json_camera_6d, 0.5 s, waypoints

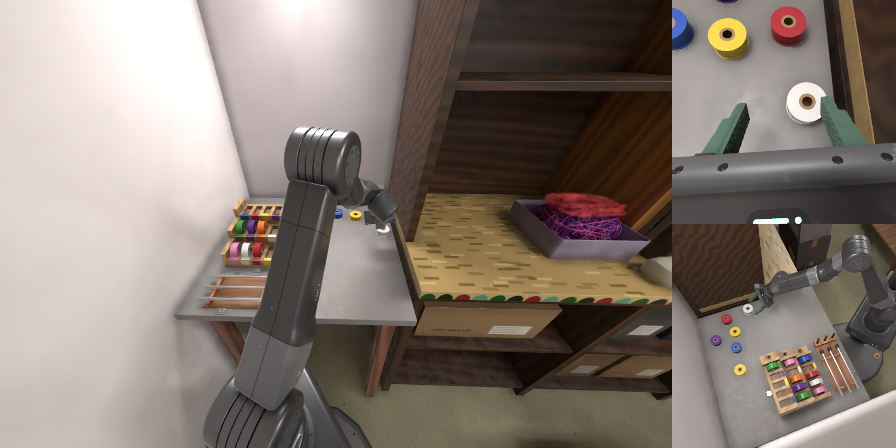R 166 -11 911, 8 18 98, 99 -8 -6, 72. Base. Camera 618, 0 -80 -60
{"arm": {"position": [0.166, -0.011, 0.911], "rotation": [-0.072, -0.980, 0.188, 0.995, -0.084, -0.061], "gripper": 0.072}, "base": [0.000, 0.000, 0.000]}

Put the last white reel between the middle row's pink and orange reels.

{"arm": {"position": [0.201, 0.003, 0.929], "rotation": [0.079, -0.993, 0.088, 0.993, 0.071, -0.093], "gripper": 0.072}, "base": [0.000, 0.000, 0.000]}
